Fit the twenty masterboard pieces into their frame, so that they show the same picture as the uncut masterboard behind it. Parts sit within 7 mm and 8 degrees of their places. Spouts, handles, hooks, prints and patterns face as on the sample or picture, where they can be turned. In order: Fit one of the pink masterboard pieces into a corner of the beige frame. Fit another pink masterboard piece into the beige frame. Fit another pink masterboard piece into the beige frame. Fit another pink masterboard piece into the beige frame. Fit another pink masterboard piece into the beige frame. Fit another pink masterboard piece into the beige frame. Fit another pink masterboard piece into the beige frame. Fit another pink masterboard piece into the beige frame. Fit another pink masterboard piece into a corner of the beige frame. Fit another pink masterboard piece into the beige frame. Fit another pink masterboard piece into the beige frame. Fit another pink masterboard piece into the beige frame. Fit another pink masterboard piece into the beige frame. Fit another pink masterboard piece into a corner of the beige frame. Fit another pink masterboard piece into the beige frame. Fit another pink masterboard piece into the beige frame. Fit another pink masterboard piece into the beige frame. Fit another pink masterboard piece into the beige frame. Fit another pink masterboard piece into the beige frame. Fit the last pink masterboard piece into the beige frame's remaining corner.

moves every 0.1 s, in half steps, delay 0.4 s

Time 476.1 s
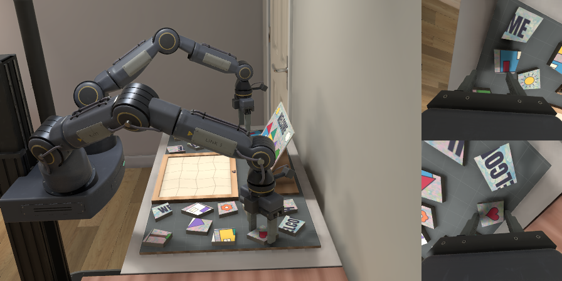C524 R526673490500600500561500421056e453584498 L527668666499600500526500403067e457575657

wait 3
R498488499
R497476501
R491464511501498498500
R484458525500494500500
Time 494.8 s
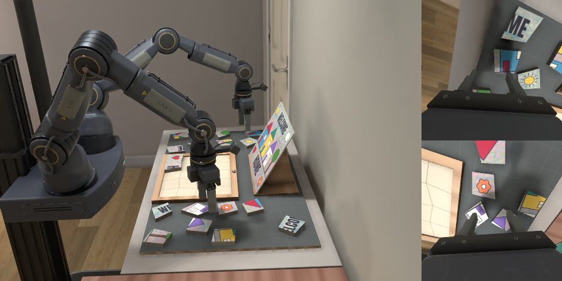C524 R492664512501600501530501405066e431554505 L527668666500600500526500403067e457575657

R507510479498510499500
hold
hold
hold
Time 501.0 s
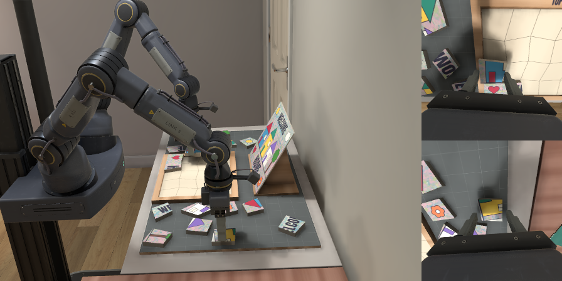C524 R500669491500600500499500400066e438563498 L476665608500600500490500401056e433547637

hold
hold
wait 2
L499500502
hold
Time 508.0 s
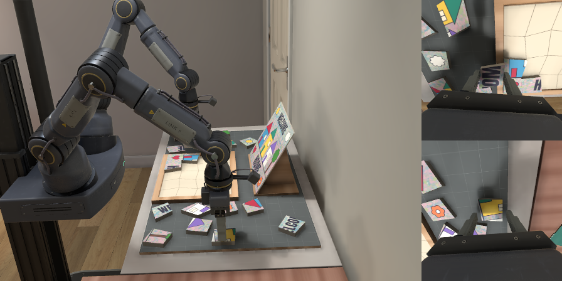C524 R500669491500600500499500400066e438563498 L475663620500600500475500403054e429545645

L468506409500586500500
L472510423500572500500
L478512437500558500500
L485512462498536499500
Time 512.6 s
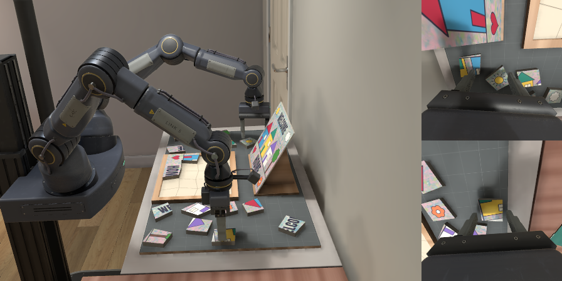C524 R500669491500600500499500400066e438563498 L534665631499600500401499514075e462583651

L504502500
hold
hold
hold
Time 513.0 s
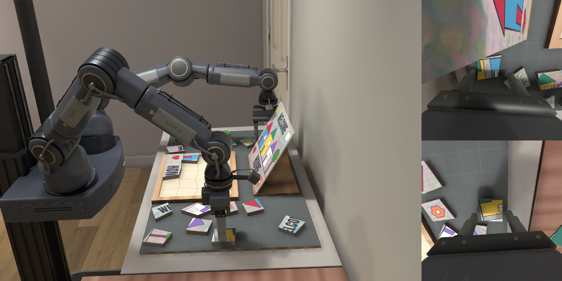C524 R500669491500600500499500400066e437563498 L547669631499600500401499516075e469601641

hold
hold
L496498500
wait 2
L494504499
L494512499
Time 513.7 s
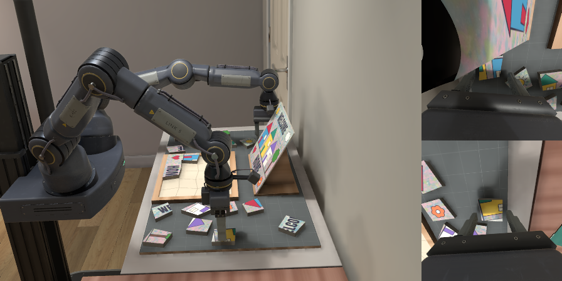C524 R500669491500600500499500400066e437563498 L547669630500600500401500516075e470603640

L496516500
L496516500
L496510500
L496504503
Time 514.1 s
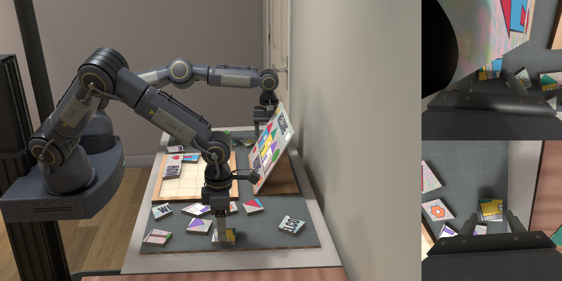C524 R500669491500600500499500400066e437563498 L547669630500600500401500516075e470602640

hold
hold
L496498500498500499497
hold
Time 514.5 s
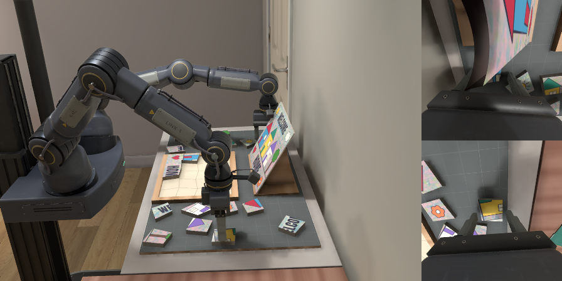C524 R500669491500600500499500400066e437563498 L547673630500600500401500516075e470603641

hold
L497498501500500500497
hold
L497500501500500500497
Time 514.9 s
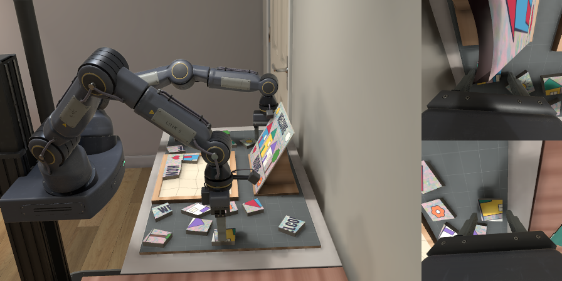C524 R500669491500600500499500400066e437563498 L547673630500600500401500516075e470603641

hold
L497498501500500500497
hold
L495498502500502500497
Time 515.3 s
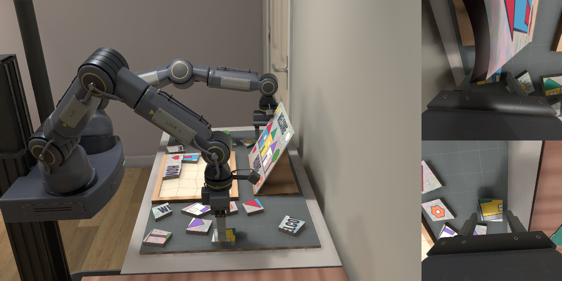C524 R500669491500600500499500400066e437563498 L547673630500600500401500516069e470603641

hold
L496498503500500500497
hold
L497500501500500500497
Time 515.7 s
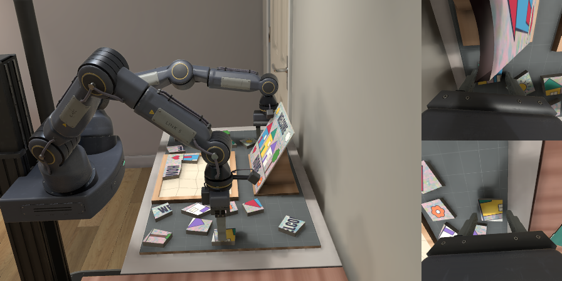C524 R500669491500600500499500400066e437563498 L547673630500600500401500516063e470604641

hold
L496498500500500500497
hold
L497498501500500500497
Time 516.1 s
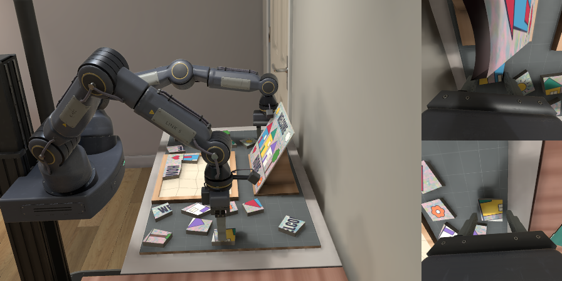C524 R500669491500600500499500400066e437563498 L547673630500600500401500516057e470603641

hold
hold
hold
hold
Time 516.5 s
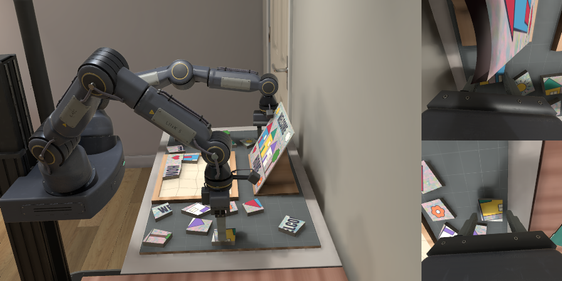C524 R500669491500600500499500400066e437563498 L547673630499600500401499516052e470603641

L495488502
L495478502
L486466504501506498500
L476460507500516500500
L452462512498532499500
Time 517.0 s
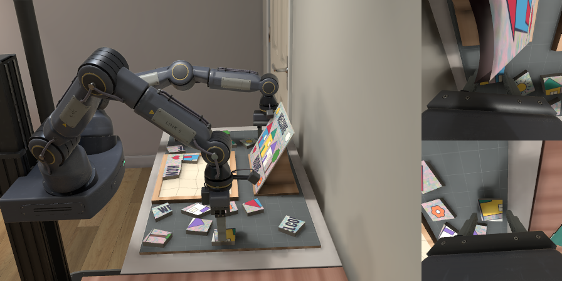C524 R500669491500600500499500400066e437563498 L547673630499600500401499516052e470604640

L433474513498546499500
L413482509500558500500
L397492496500568500500
L389496477500574500500e449436547
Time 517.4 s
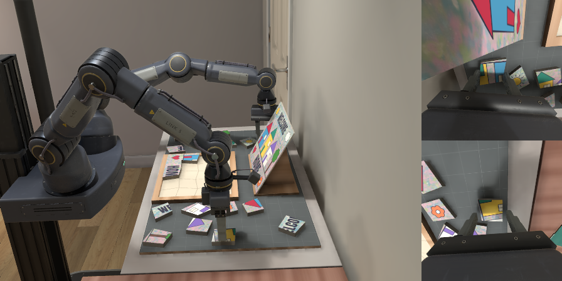C524 R500669491500600500499500400066e437563498 L545666631500600500402499522052e468596644

L389500461501578503500
L396500445501580503500
L405500432499580502500
L408500422499580502500
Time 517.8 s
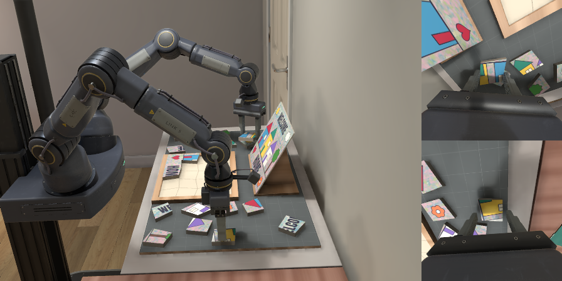C524 R500669491500600500499500400066e437563498 L527663632501600500420501560052e457576656

L415498418500574500500
L419500419500560500500
L418504418499546502500
L427508430499528502500
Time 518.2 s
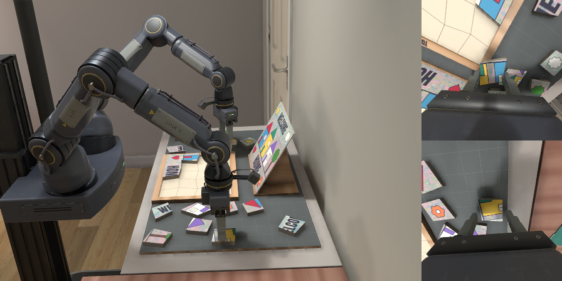C524 R500669491500600500499500400066e438563498 L505663620500600500468500595052e449566661

L437510444500512500500
L452510462
L470508479499500502500
L488506493
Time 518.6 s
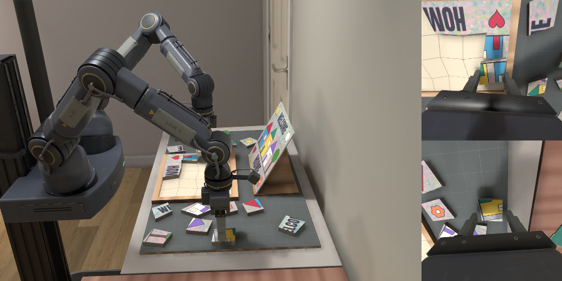C524 R500669491500600500499500400066e438563498 L487663602500600500515500599052e448563656

hold
hold
hold
hold
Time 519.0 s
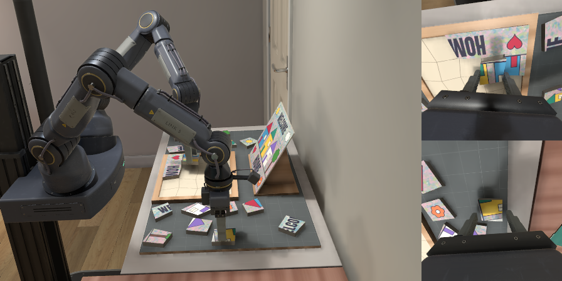C524 R500669491500600500499500400066e438563498 L477665593500600500521500598052e448562651

hold
L502498501
hold
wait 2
L496504503501498498500
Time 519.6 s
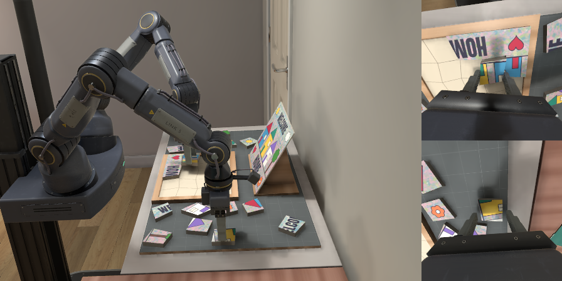C524 R500669491500600500499500400066e438563498 L476666593500600500521500598052e448562651

L496510503
L497512501
L496514503
L495512504
L495506504
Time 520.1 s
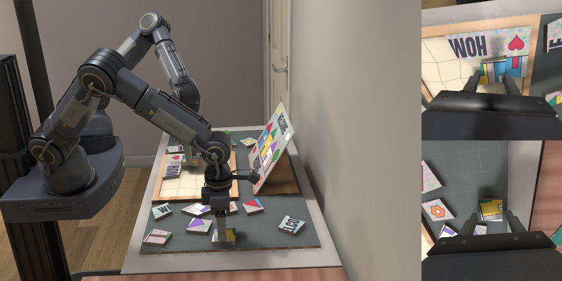C524 R500669491500600500499500400066e438563498 L476667593500600500520500598052e448562650

L494502506
L494502506500500500508
hold
hold
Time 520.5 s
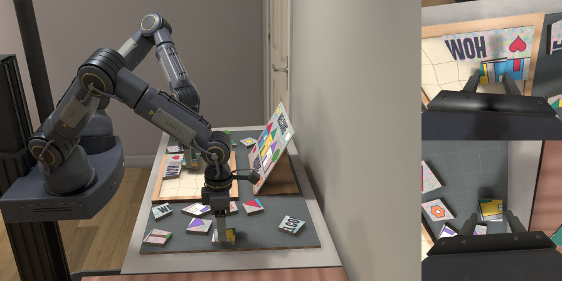C524 R500669491500600500499500400066e438563498 L476669593500600500520500598052e450563649

hold
hold
hold
hold
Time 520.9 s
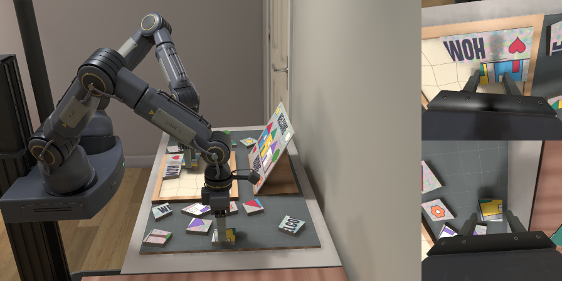C524 R500669491500600500499500400066e438563498 L476670594500600500520500598052e449563650

hold
L499490502
L497482505500498500505
L490476522500494500500
L482474540500490500500
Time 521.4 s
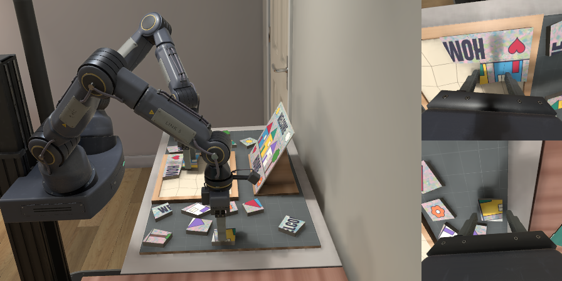C524 R500669491500600500499500400066e438563498 L475670594500600500520500598060e449563650

L471478569498484499500
L461486595498476499500
L456500608500472500500
L457510611500472500500
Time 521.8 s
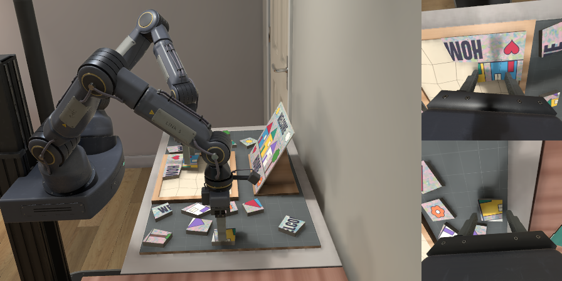C524 R500669491500600500499500400066e438563498 L474666597500600501517499599065e447561652

L463516596500476500500
L470518575502482501500
L480514544502490501500
L489510524500494500500
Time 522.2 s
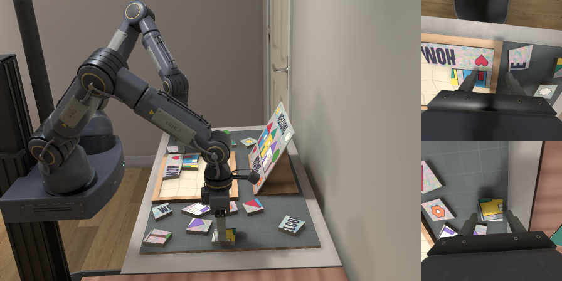C524 R500669491500600500499500400066e438563498 L466665618501600500499500600065e434553663

L495504509
hold
hold
hold
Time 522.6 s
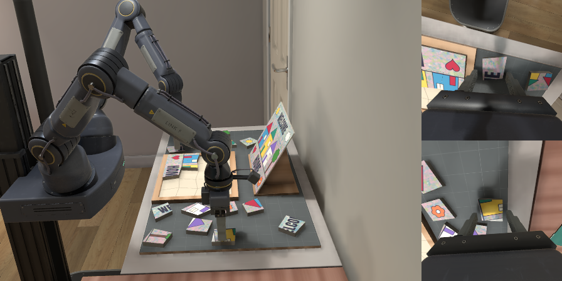C524 R500669491500600500499500400066e438563498 L461668631500600500487500599065e426551670

hold
L498508499
L498514499502500501500
L498518499
L498518499
L497514501
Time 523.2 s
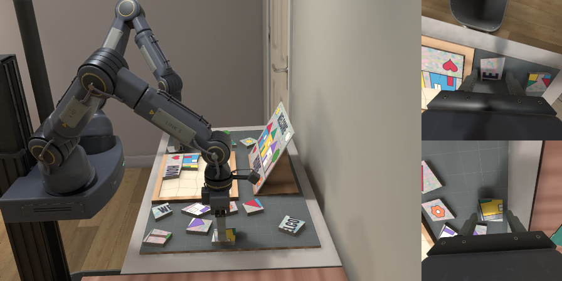C524 R500669491500600500499500400066e438563498 L461668632500600500486500599065e425551670

hold
L499502502
L499500502500500500497
hold
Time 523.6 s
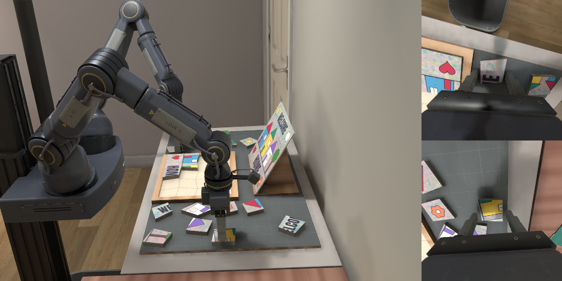C524 R500669491500600500499500400066e438563498 L461672632500600501486499599065e429553670

hold
hold
hold
L498500499498500499497
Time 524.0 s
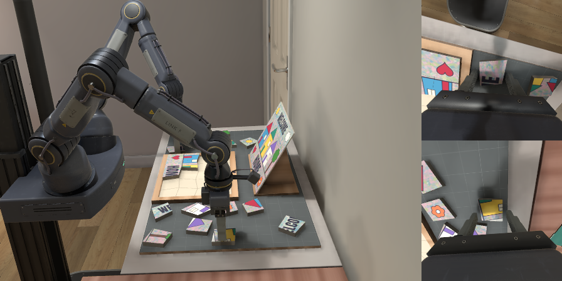C524 R500669491500600500499500400066e438563498 L461673632500600501486499599065e430553670

hold
L497498501500500500497
hold
L497498501500500500497
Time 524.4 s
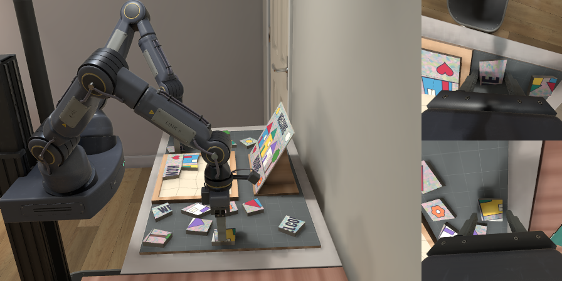C524 R500669491500600500499500400066e438563498 L461673632500600501486499599062e430553670

hold
hold
L500500500500500500497
hold
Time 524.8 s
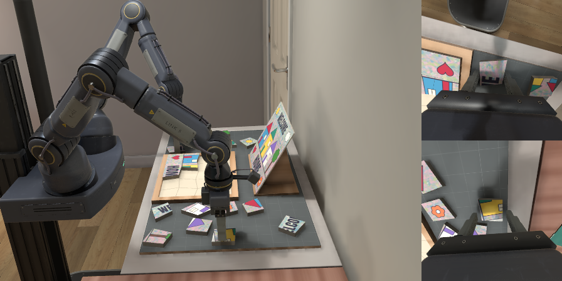C524 R500669491500600500499500400066e438563498 L461673632500600500486500599056e430553670

hold
hold
hold
hold
hold
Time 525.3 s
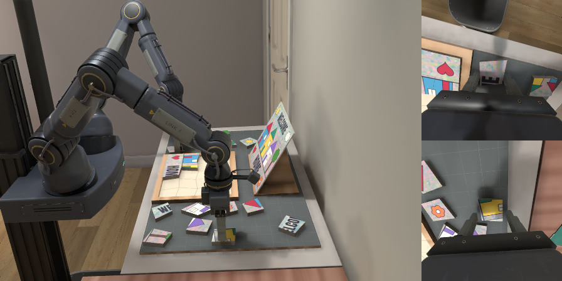C524 R500669491500600500499500400066e438563498 L461673632500600500486500599054e430553670

hold
L498490499
L497480498
L497466489501492498500
L498460474500482500500
L500462443500464500500
L499472410500444500500
L500484385500430500500
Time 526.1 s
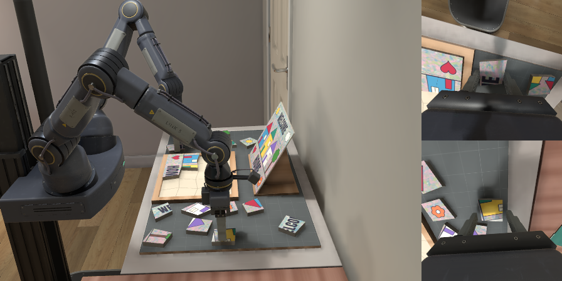C524 R500669491500600500499500400066e438563498 L460670631500600500485500599054e428552670

L497496377500422500500
L498500375500420500500
L499500374498418499500
L498502375498420499500
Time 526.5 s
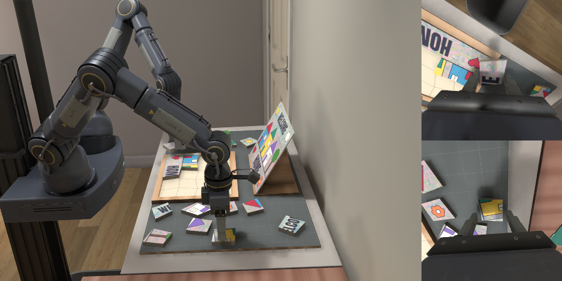C524 R500669491500600500499500400066e438563498 L461663616500600501454500589054e428549663

L496506379498424499500
L498512396498434499500
L500514418498446499500
L499510452500466500500
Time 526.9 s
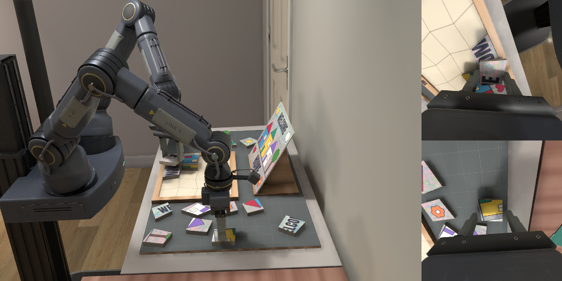C524 R500669491500600500499500400066e438563498 L461663588500600501411500546054e437550642

L498506478500484500500
L499504493498494499500
L498500499
hold
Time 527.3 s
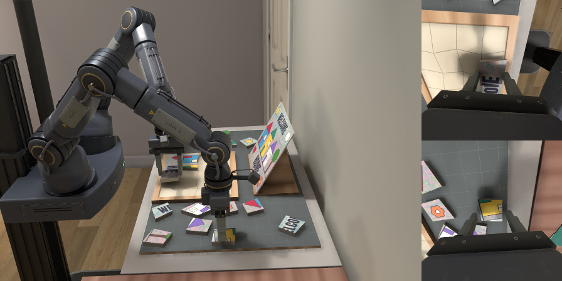C524 R500669491500600500499500400066e438563498 L461666567500600501400500503054e439554621

hold
hold
hold
L498498503
hold
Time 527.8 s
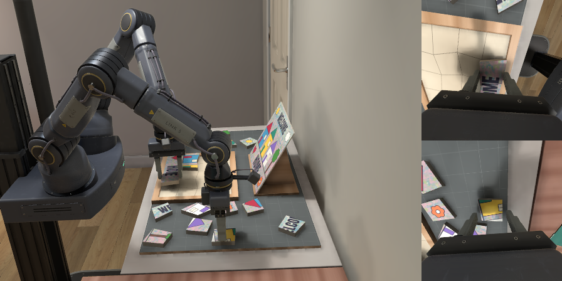C524 R500669491500600500499500400066e438563498 L461667565500600500400500498054e440555618

L498498503
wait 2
L498502503
L499506506
L499508506
L498510503
L496512503
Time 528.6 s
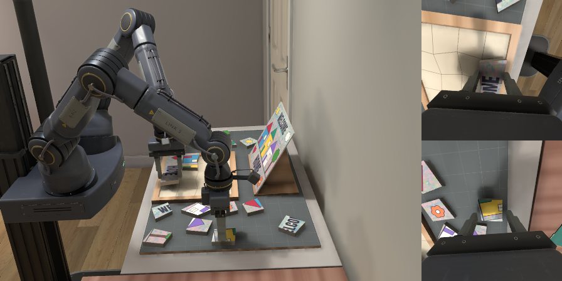C524 R500669491500600500499500400066e438563498 L461667565500600500400500498054e440555618

L495512504
L495508504
L495504504500498500508
hold
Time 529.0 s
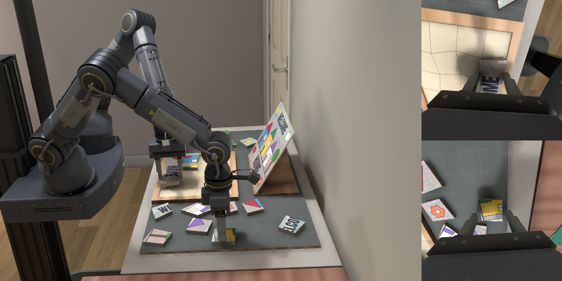C524 R500669491500600500499500400066e438563498 L461669566500600500400500498054e440555618

hold
L497498501
hold
hold
